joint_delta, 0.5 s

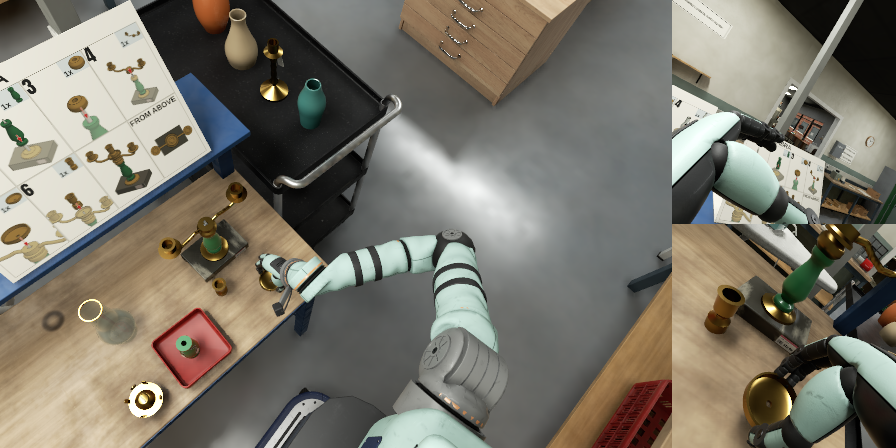R joints 20 58 -43 119 43 -81 99, 416 -256 909, 3 12 -99, 97 -24 0, 48, tips 13 7 104, 20 68 106, 5 68 105. L joints 35 68 8 111 132 -48 65, 432 228 1434, -3 -100 -6, -96 4 -27, 81, tips 13 10 103, 18 -89 104, 3 -89 105. Torso joints 354. Base. Camera 188 -22 1952, 17 -39 -91, -80 -59 11

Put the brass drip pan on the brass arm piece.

R636520535484683416475485t502511500i499495500m500495499 L497498501501499500498500 T502 B500500500
